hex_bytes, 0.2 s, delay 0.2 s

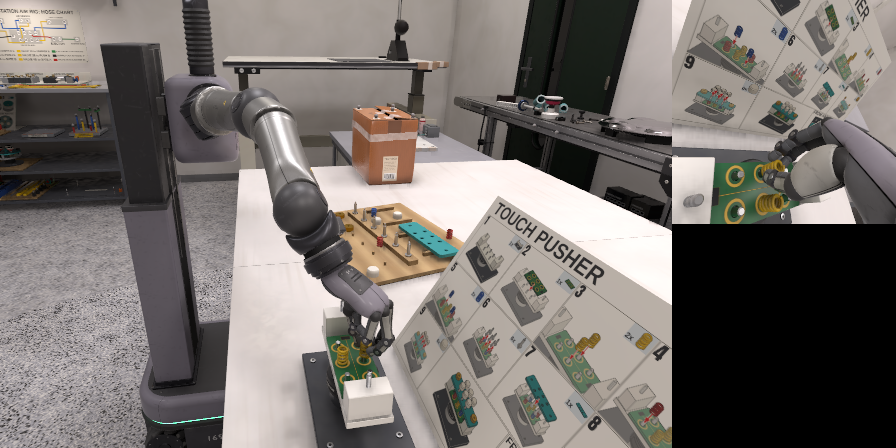R 47 377 474, 0 100 0, 84 0 -54, 8, tips 13 28 104, 20 48 105, 5 51 105, -9 36 47. Base. Camera 1220, 1 39 92, 100 -2 0

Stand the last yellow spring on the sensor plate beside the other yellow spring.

800800800800800800FFF800800800800800800800800800800800800800800800
